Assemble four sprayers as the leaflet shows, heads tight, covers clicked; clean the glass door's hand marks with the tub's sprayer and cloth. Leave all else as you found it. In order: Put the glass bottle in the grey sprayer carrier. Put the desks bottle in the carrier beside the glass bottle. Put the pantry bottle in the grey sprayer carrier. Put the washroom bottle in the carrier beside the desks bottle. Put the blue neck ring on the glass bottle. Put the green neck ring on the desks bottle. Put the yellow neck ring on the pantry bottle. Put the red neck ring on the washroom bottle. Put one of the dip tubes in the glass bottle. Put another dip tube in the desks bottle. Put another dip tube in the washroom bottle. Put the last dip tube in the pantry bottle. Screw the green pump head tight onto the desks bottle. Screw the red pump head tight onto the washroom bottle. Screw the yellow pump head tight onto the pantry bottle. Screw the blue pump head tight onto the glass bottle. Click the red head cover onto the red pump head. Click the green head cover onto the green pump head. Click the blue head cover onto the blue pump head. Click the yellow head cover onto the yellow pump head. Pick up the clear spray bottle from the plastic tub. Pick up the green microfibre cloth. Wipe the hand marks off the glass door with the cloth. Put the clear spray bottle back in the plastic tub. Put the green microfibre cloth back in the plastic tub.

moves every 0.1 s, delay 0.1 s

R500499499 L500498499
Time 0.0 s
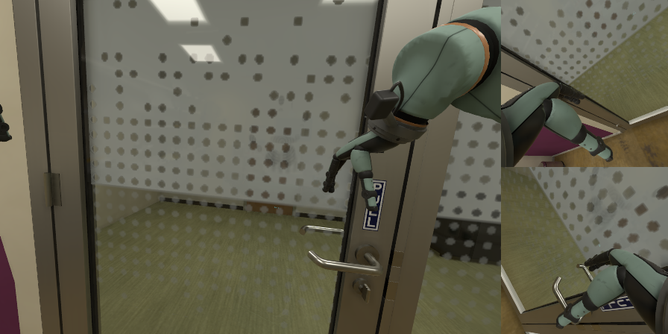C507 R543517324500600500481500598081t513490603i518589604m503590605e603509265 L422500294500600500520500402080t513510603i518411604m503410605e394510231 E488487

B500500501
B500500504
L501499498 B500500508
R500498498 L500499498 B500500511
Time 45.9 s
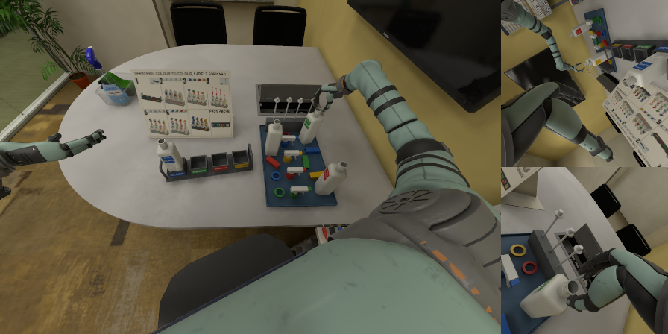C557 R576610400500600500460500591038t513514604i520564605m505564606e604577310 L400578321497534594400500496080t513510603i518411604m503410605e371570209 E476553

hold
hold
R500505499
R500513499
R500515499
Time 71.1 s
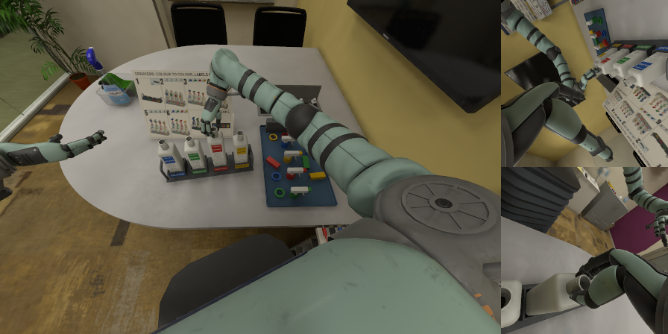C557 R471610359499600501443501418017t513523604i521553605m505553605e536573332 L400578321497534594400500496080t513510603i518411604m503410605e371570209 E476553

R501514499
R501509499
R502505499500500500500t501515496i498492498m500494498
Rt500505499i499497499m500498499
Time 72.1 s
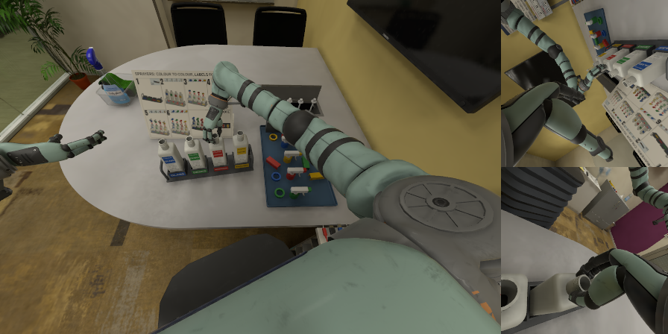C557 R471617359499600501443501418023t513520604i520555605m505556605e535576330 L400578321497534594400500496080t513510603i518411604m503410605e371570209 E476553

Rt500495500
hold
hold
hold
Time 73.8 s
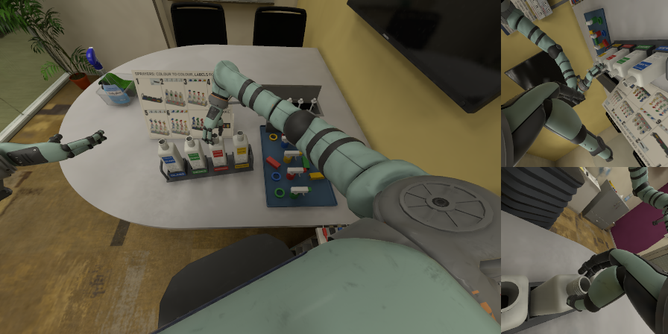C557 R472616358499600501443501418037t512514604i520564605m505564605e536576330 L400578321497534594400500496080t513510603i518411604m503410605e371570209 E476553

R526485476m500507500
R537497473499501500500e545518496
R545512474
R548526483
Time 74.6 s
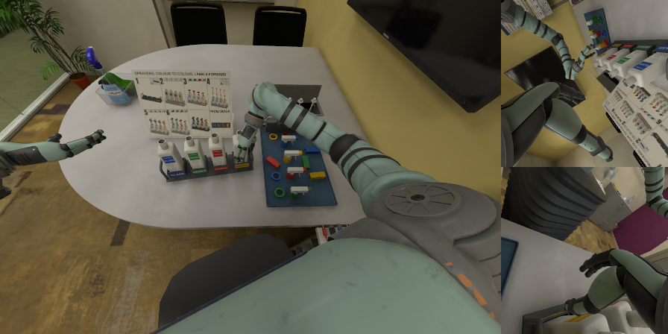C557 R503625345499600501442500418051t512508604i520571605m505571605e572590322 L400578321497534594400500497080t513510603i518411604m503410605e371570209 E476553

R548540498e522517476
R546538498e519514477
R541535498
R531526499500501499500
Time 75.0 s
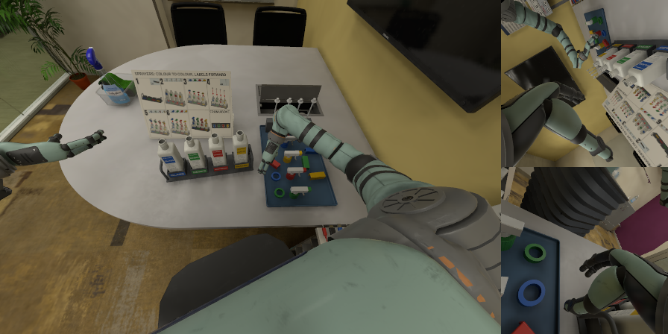C557 R524644344499600500442500419051t512508604i520571605m505571605e583597311 L400578321497534594400500497080t513510603i518411604m503410605e371570209 E476553

R520516499
R510507499
hold
R500499499
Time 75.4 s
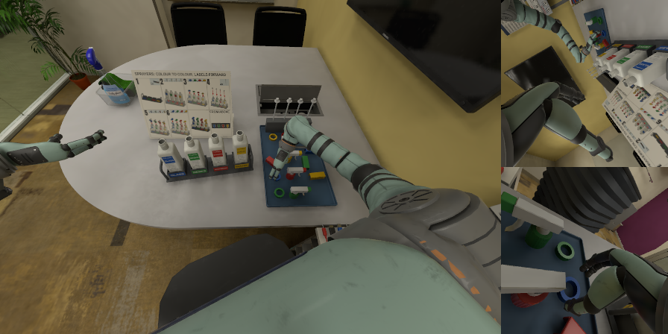C557 R533653344500600500441500419051t512508604i520571605m505571605e586600307 L400578322497534594400500496080t513510603i518411604m503410605e371570209 E476553

hold
hold
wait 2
R499498500
hold
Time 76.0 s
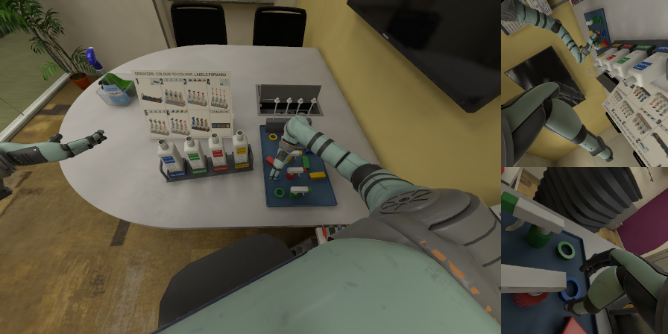C557 R533653344500600500441500419051t512508604i520571605m505571605e586600307 L400578322497534594400500496080t513510603i518411604m503410605e371570209 E476553

hold
hold
R501505499
R501511499
R501513499
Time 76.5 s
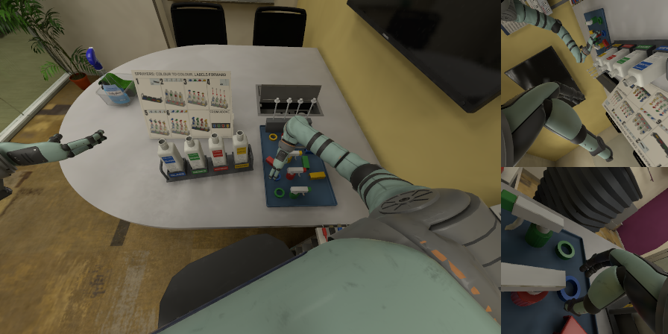C557 R533654344500600500441500419051t512508604i520571605m505571605e586600307 L400578322497534594400500496080t513510603i518411604m503410605e371570209 E476553

R501512500t500504500i500497500m500497500
R501507499t500506500i500492500m500492500
Ri500490500m500490500
Rt500505500i500495500m500495500
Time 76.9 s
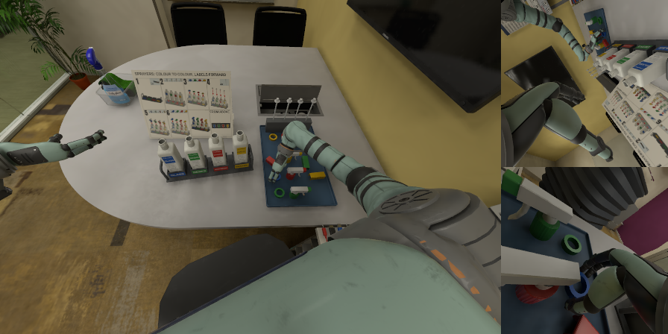C557 R533659344500600500441500419048t512509604i520570606m505570605e584602306 L400578321497534594400500496080t513510603i518411604m503410605e371570209 E476553

Rt500504500i500496500m500496500
R500499500t500502500i499499500m500499500
Rt501506499i499496499m500497499
Rt501510499i499495499m500495499
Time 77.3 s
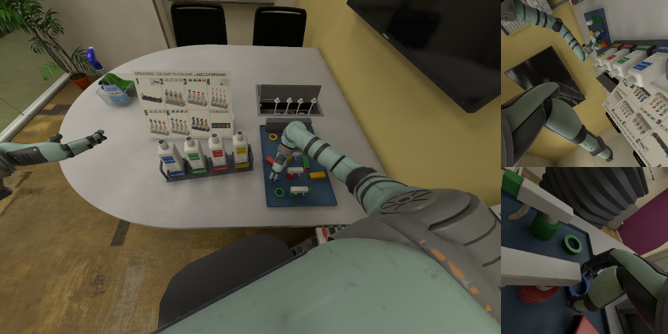C557 R533659344500600500441500419038t512513605i520563606m505563606e584602306 L400578322497534594400500496080t513510603i518411604m503410605e371570209 E476553

R500497499t501511499
R496492499500501500500t501512498i500494499m500494498
R490485499500502500500
R477476498500505500500i499493499
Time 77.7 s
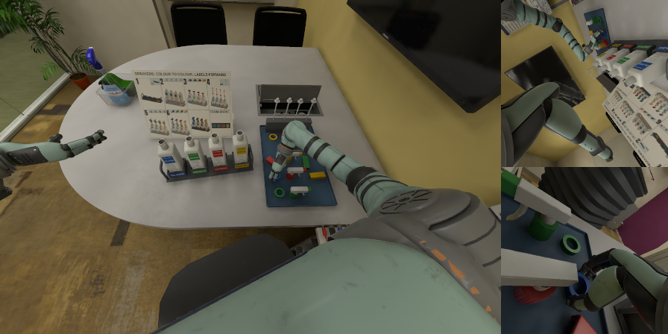C557 R533658344500600500440500420036t513514605i520562605m505563605e584602306 L400578322497534594400500496080t513510603i518411604m503410605e371570209 E476553

R465470497500509500500t500511498
R456468496500511501500
R450467496500512501500e480500511
R448467496500512501500e475500512
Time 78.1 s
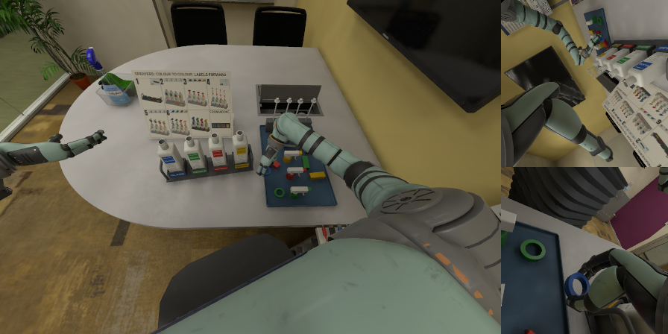C557 R518646344500600500431501427035t512514604i520561605m506562605e581600310 L400578322497534594400500496080t513510603i518411604m503410605e371570209 E476553

R448468496500512501500e473498514
R449468496500513501500e471496515
R448467495500513501500e469494515
R448467495500512501500e466492515
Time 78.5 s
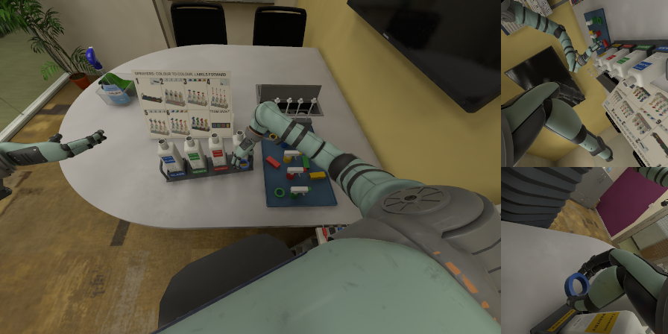C557 R495632342501600500419501442035t512514604i520561605m506562605e570599316 L400578321497534594400500496080t513510603i518411604m503410605e371570209 E476553

R449467496500512501500e463490514
R449467496500513501500e461488512
R448468497500513501500
R448471499500512501500
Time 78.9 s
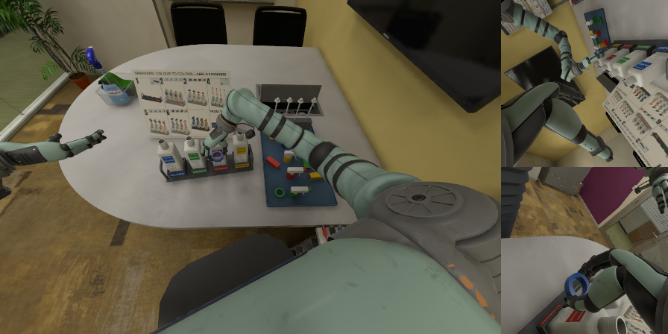C557 R471618340501600500409501459035t512514604i520561605m506562605e554594322 L400578321497534594400500496080t513510603i518411604m503410605e371570209 E476553

R449474502500513501500
R448482509501513501500
R447490516501512501500
R450497519501511501500
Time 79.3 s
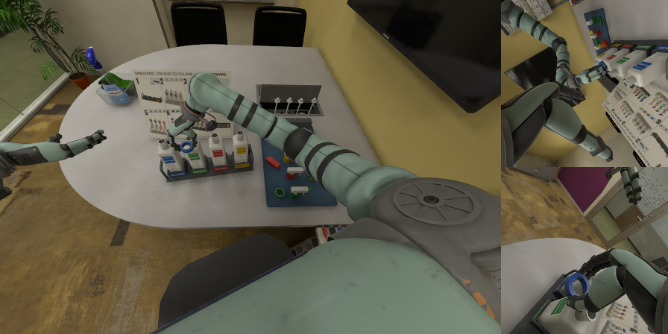C557 R447608342501600499403500477035t512514604i520561605m506562605e534585325 L400578321497534594400500496080t513510603i518411604m503410605e371570209 E476553

R456501519501511501500
R470503514502508501500
R484503508502504501500
R495501504
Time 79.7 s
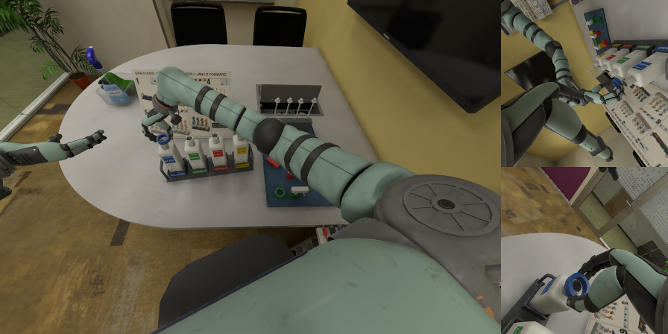C557 R428608349501600499400501491035t512514604i520561605m506562605e516575322 L400578321497534594400500496080t513510603i518411604m503410605e372570209 E476553

R501500501501501501500
hold
hold
hold
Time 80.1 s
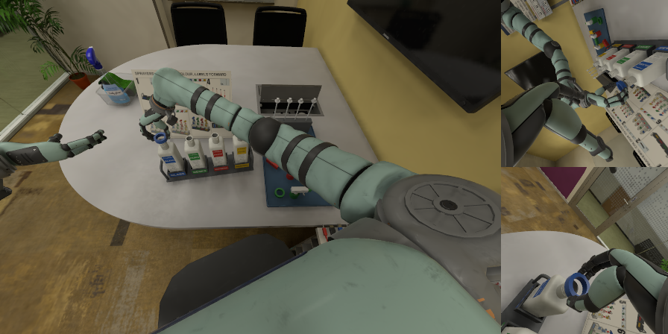C557 R426609351500600500400500493035t512514604i520561605m506562605e513574321 L400578321497534594400500496080t513510603i518411604m503410605e371570209 E476553

hold
hold
R503499499
hold
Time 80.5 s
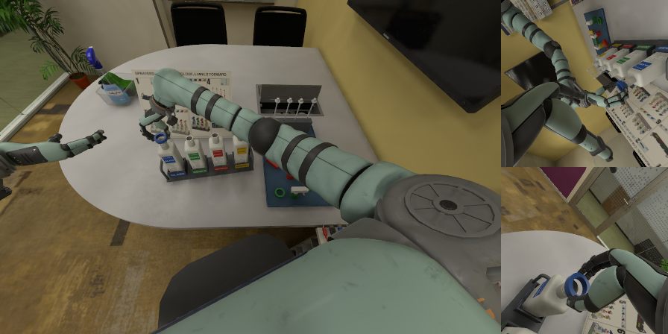C557 R426609351500600500400500493035t512514604i520561605m506562605e514574321 L400578321497534594400500496080t513510603i518411604m503410605e371570209 E476553

hold
hold
R501499498499500499500
R500501497
R500506498499500500500
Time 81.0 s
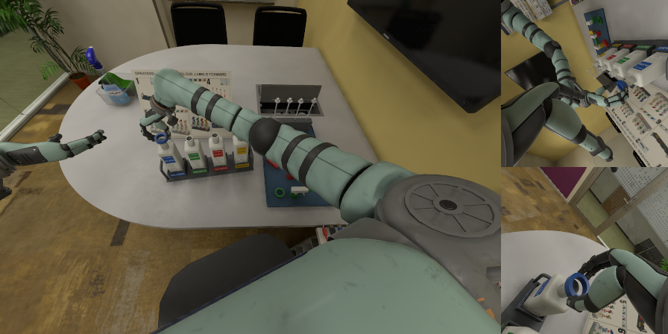C557 R426609350501600499400500493035t512514604i520561605m506562605e513574321 L400578321497534594400500496080t513510603i518411604m503410605e371570209 E476553

R501511499
R502515499
R502517499
R501513499
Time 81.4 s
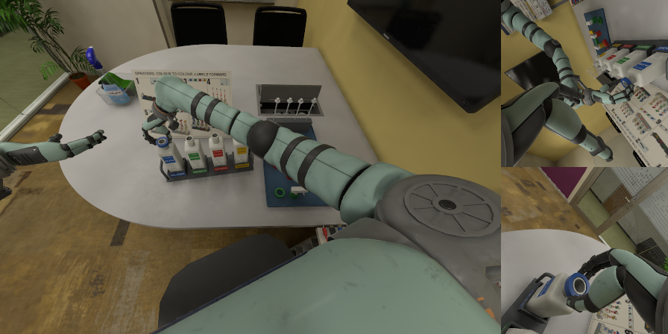C557 R426613350501600498400501493035t512514604i520561605m506562605e513576320 L400578321497534594400500496080t513510603i518411604m503410605e371570209 E476553

R501507499t501509499i500496499m499496499
R502502499t500503500i500499500m500499500
Rt500499500i500501500m500501500
Rt500499500i500501500
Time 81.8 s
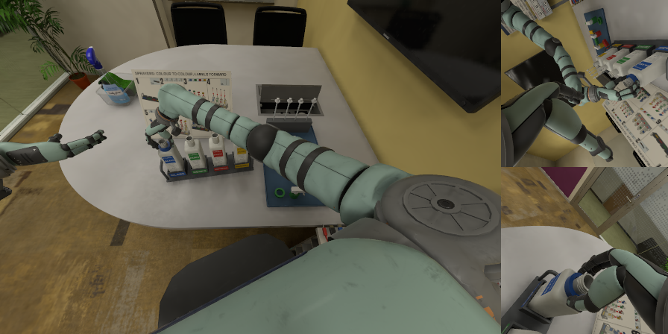C557 R426619350501600498400501493036t512513604i520562605m505562605e512578319 L400578321497534594400500496080t513510603i518411604m503410605e371570209 E476553

Rt500498500i500502500m500502500
Rt500498500i500503500m500503500
Rt500494500i500507500m500506500
Rt501495500i500507500m500506500
Rt501497500m500505500
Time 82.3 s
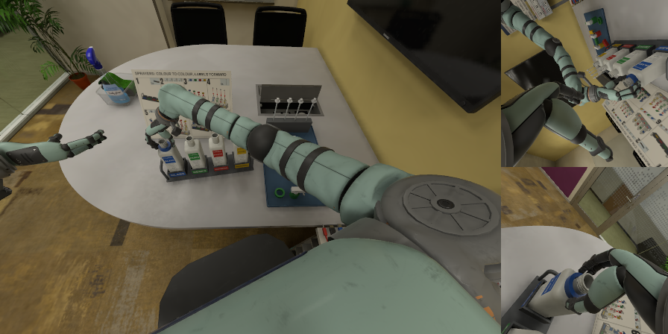C557 R426619350501600498400501493046t512509604i520567605m505567605e512578319 L400578321497534594400500496080t513510603i518411604m503410605e371570209 E476553

hold
hold
hold
R502489499
R504478498
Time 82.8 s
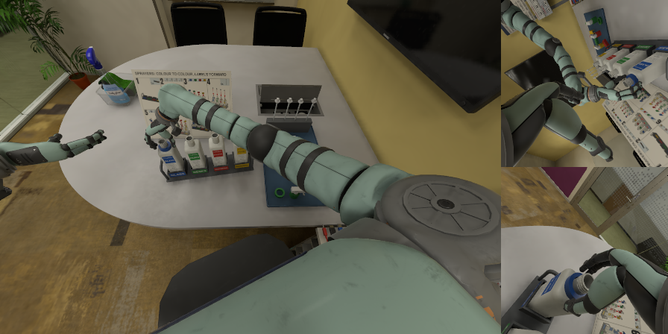C557 R426619350501600498400501493051t513507604i520571605m505571605e512578319 L400578321497534594400500496080t513510603i518411604m503410605e371570209 E476553

R513471496500497500500
R525470494500495500500
R541480490500492500500
R554493487500489500500
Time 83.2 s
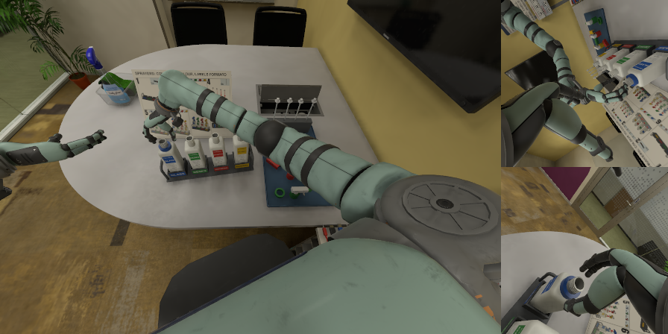C557 R431608349501600499401501490051t513507604i520571605m505571605e519578323 L400578321497534594400500497080t513510603i518411604m503410605e372570209 E476553

R559506486499487500500
R560516486499486500500
R558523486499486499500
R557527486499486499500e545523489
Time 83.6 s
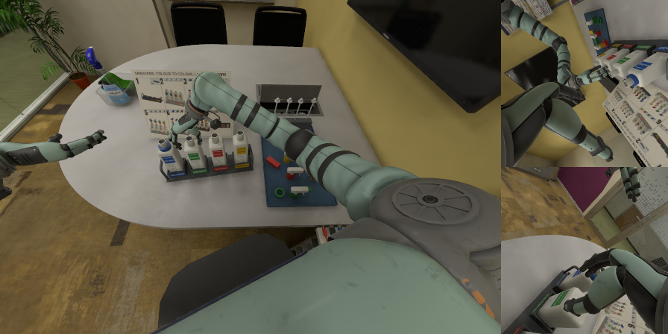C557 R456610343500600500404500472051t513507604i520571605m505571605e541589325 L400578321497534594400500497080t513510603i518411604m503410605e371570209 E476553

R557529487499487499500e544521485
R558530487499487499500e545517483
R558529486499486500500e544513481
R558530486499486500500e542511479
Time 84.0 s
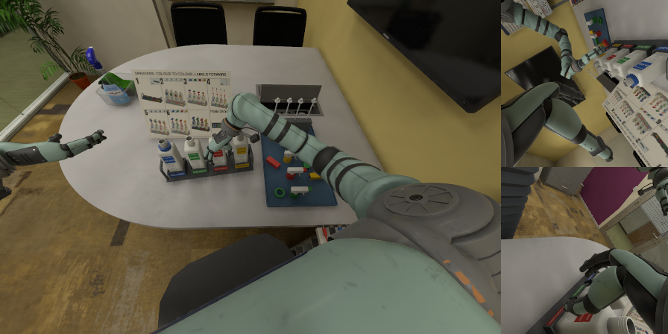C557 R481623337500600500411500454051t513507604i520571605m505571605e562598318 L400578321497534594400500497080t513510603i518411604m503410605e371570209 E476553

R558530486499486499500e540508478
R557530486499486499500e538506477
R557529487500487499500e536503476
R557529487500487499500e533501475
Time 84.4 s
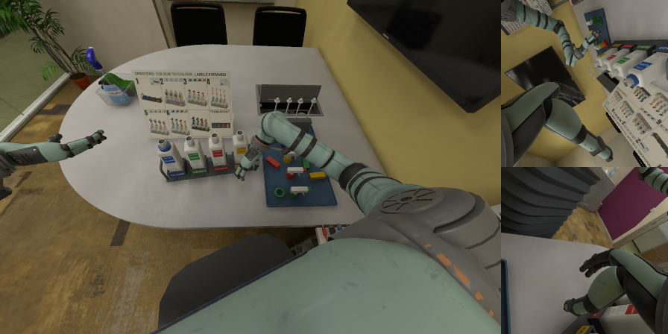C557 R505637332500600500423500436051t513507604i520571605m505571605e580602308 L400578321497534594400500497080t513510603i518411604m503410605e371570209 E476553

R555528486499487500500e529500476
R550525488500488500500
R538519491500491499500
R525512494500494499500
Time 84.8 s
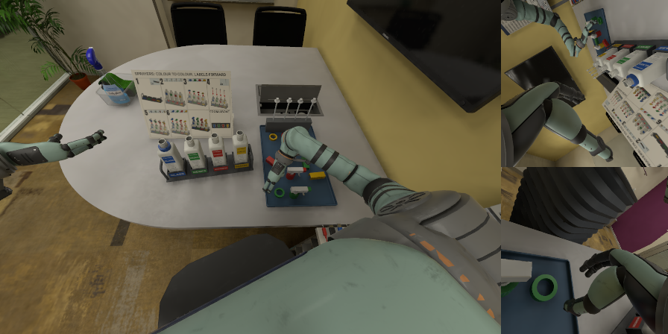C557 R529649326499600500436500423051t513507604i520571605m505571605e594602297 L400578322497534594400500497080t513510603i518411604m503410605e371570209 E476553

R512506496
hold
hold
hold
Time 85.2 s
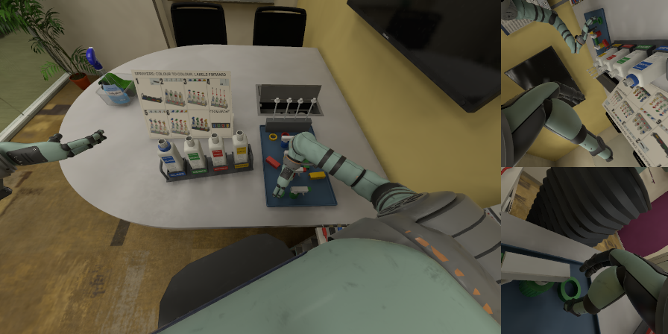C557 R536653325500600500441500420051t513507604i520571605m505571605e597602294 L400578322497534594400500496080t513510603i518411604m503410605e371570209 E476553

hold
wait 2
R500499500
hold
hold
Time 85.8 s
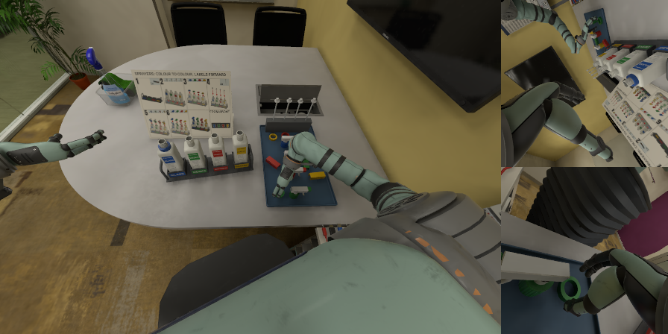C557 R535653325500600500441500420051t513507604i520571605m505571605e597602294 L400578322497534594400500496080t513510603i518411604m503410605e371570209 E476553

hold
R500505499
R500511499
R501513499
R501512499t500504500i500497500m500497500
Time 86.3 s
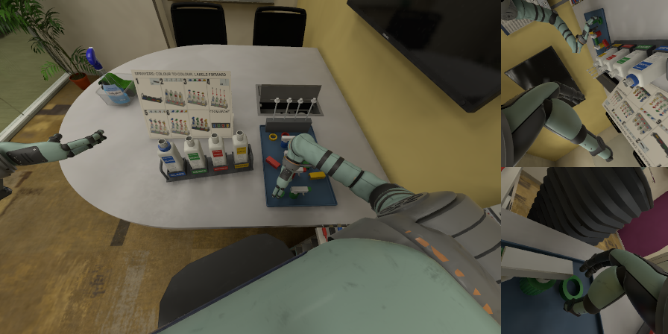C557 R535655325500600500441500420051t513507604i520571605m505571605e596603294 L400578322497534594400500496080t513510603i518411604m503410605e371570209 E476553

R501507499t500506500i500492500m500492500
R500501499i500495500m500490500
Rt500505500i500495500m500495500
Rt500504500i500495500m500496500
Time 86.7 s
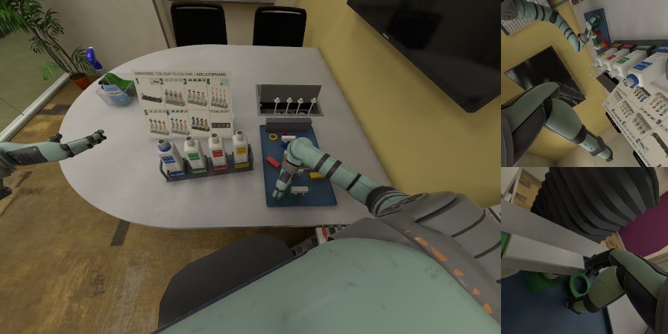C557 R536659325500600500441500420041t513512604i520565605m505565605e595605292 L400578322497534594400500496080t513510603i518411604m503410605e371570209 E476553

Rt500501500i500499500m500499500
Rt500505499i499498499m500497499
Rt500509499i499497499m500495499
R500497500t500510498i499496499
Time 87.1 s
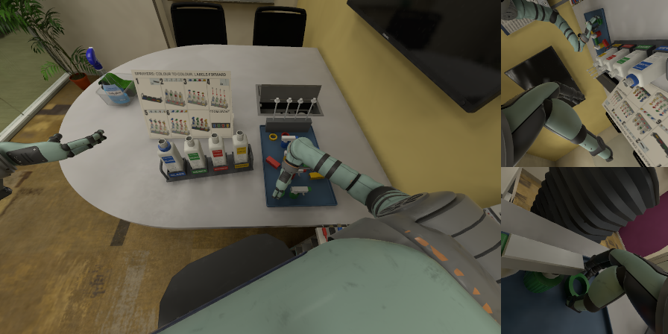C557 R535659325500600500441500420038t513513605i520563605m505563605e595605292 L400578322497534594400500496080t513510603i518411604m503410605e371570209 E476553

R496492501t500511499i500495500m500493499
R491485502500501500500
R480476506500503500500i500494499m500493498e492497514
R469469511500505500500e485496521
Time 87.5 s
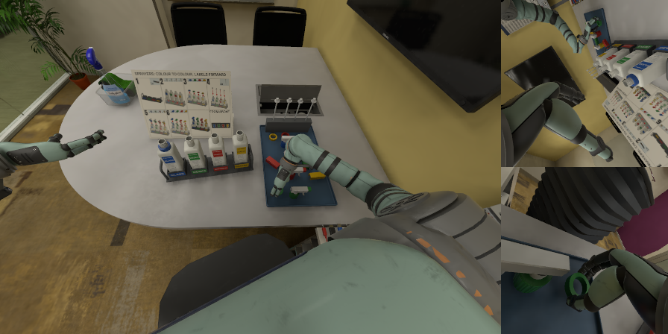C557 R532655326500600500440500420035t513514605i520562605m505562606e594604294 L400578322497534594400500496080t513510603i518411604m503410605e371570209 E476553

R461467513500506500500e479494527
R456467515500507500500e474494529
R454466516500507501500t501512498i499497499e470493529
R454466515500507501500e468491528
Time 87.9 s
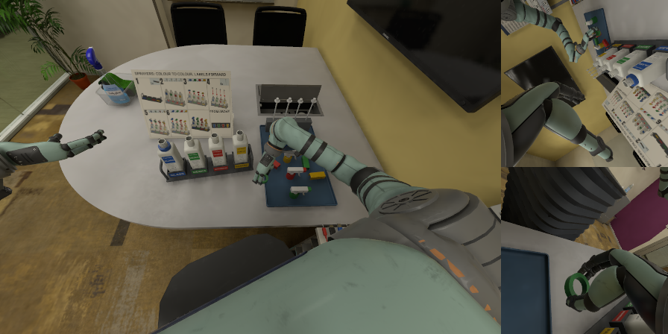C557 R516642331501600500433501426035t513513605i520561605m505562605e586601306 L400578322497534594400500496080t513510603i518411604m503410605e371570209 E476553

R454466515500507501500e465489527
R455466515500507501500e463487525
R455466515500507501500e462485524
R455466515500507501500e460483522
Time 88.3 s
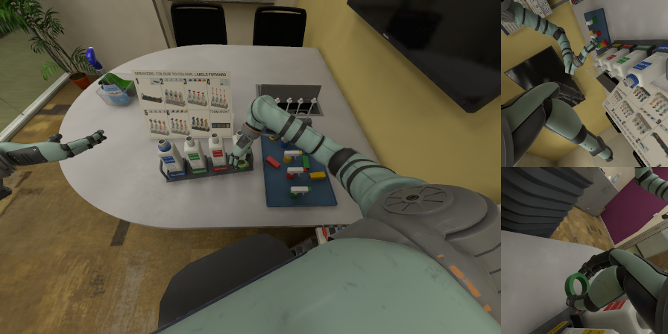C557 R496628339501600500426500433035t513514605i520562605m505562605e570596318 L400578321497534594400500496080t513510603i518411604m503410605e371570209 E476553

R454466515501507501500
R454467516501507501500
R453472516501507501500
R452478516501507501500
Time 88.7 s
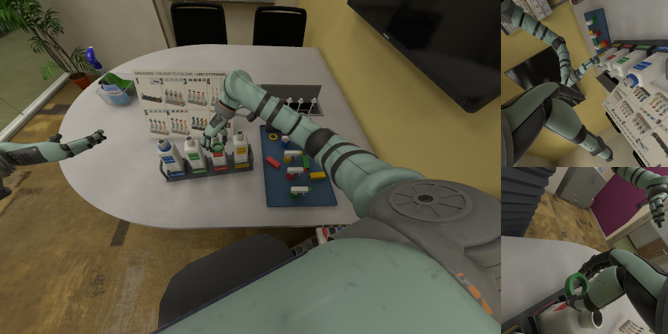C557 R472612347501600499418500442035t513514605i520562605m505562605e552587327 L400578321497534594400500496080t513510603i518411604m503410605e371570209 E476553

R454487516501507501500
R458497515501506501500
R470502510501504501500
R484503505501503501500
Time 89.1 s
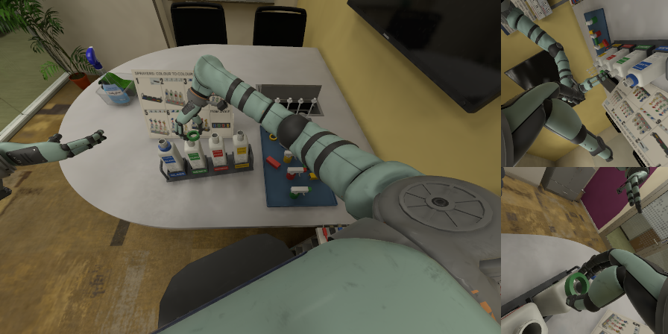C557 R452608353500600499413500450035t513514605i520562605m505562605e532578328 L400578321497534594400500496080t513510603i518411604m503410605e371570209 E476553

R495502503
hold
R502499499501500500500
hold
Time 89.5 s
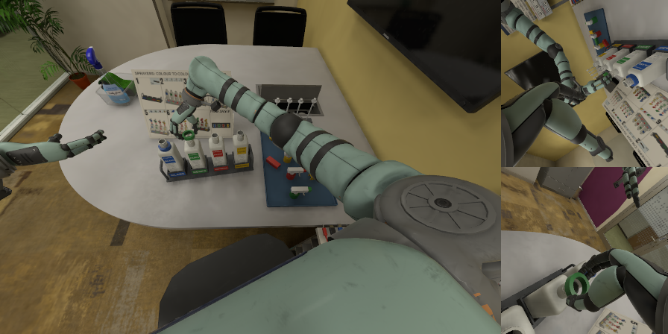C557 R449609355500600500412500452035t513514605i520562605m505562605e527576327 L400578321497534594400500496080t513510603i518411604m503410605e371570209 E476553

R501499499
R501500498503500501500
R501501497505500502500
R501503497
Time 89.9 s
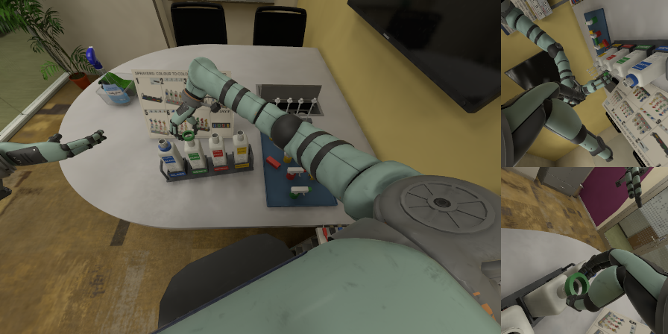C557 R449609354499600503412501452035t513514605i520562605m505562605e528577327 L400578321497534594400500496080t513510603i518411604m503410605e371570209 E476553

R502506498501500501500
R501510499501500500500
R501513499
R502514499
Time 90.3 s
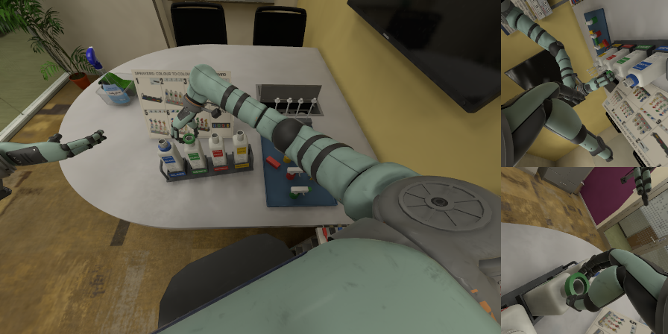C557 R449613354499600505412502452035t513514605i520562605m505562605e528579326 L400578321497534594400500496080t513510603i518411604m503410605e371570209 E476553

R502513499
R502509500
R501504500t500508499i500497500m500495499
R501501499t500503500i500499500m500498500
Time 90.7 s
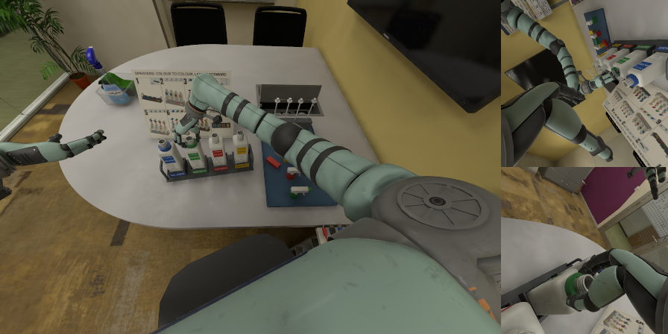C557 R449619354499600505412502452035t513514605i520562605m505562605e528582325 L400578321497534594400500496080t513510603i518411604m503410605e371570209 E476553

Rt500499500i500501500m500501500
Rt500499500
Rt500498500i500502500m500502500
Rt500498500i500503500m500503500
Rt500495500i500507500m500507500
Ri500509500m500507500
